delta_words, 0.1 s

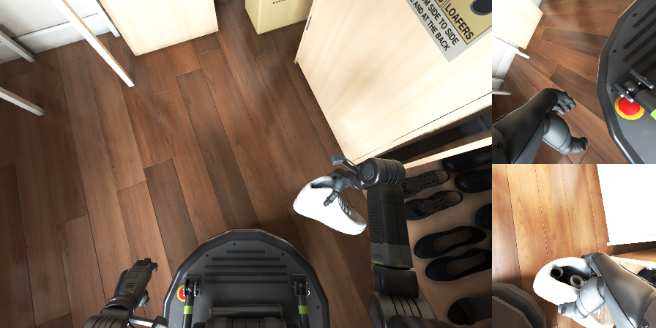R 270 714 68, -35 74 -57, 25 66 71, 75, tips 18 4 125, 20 94 125, 4 94 125, -12 93 122, -27 89 109. L -288 700 -200, -12 94 -33, -1 -33 -94, 63, tips 15 -8 124, 21 -86 125, 4 -86 125, -13 -86 122, -27 -88 110. Base. Head 0 46. Camera 869, 0 97 23, 100 0 0

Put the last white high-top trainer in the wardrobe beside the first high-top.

R right 18 up 4 near 7 tipnear 2 cw 9 tipright 3 close 15t501544491i500475499m500482498r500496500l500499500 L right 0 open 1t500500500i500500500m500501500l499498499 B500500500
